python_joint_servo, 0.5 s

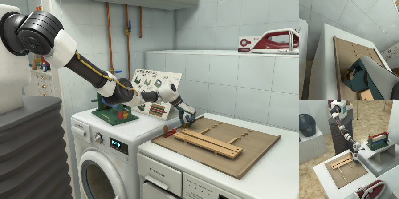R joints 39 25 38 -14 -58 62, 534 -577 876, 0 -1 -100, 35 -94 1, 4, tips 15 33 124, 15 61 125, 7 43 73, -10 40 64, -21 39 58. Torso joints 443. Base. Camera -559 -630 1306, 94 22 -26, 22 -98 -2
arm.servo_j([0.676, 0.435, 0.663, -0.238, -1.020, 1.084])
arm.gripper.move(0.004)
arm.move_thumb(0.015, 0.033, 0.124)
arm.move_index(0.015, 0.061, 0.125)
arm.move_middle(0.007, 0.043, 0.073)
arm.move_ring(-0.010, 0.040, 0.064)
arm.move_little(-0.021, 0.039, 0.058)
torso.move(0.443)
base.move(0.000, 0.000, 0.000)

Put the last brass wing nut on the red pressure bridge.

arm.servo_j([0.637, 0.476, 0.911, -0.168, -1.225, 1.018])
arm.gripper.move(0.000)
arm.move_thumb(0.016, 0.046, 0.120)
arm.move_index(0.017, 0.050, 0.121)
arm.move_middle(0.007, 0.044, 0.067)
arm.move_ring(-0.010, 0.040, 0.058)
arm.move_little(-0.021, 0.040, 0.053)
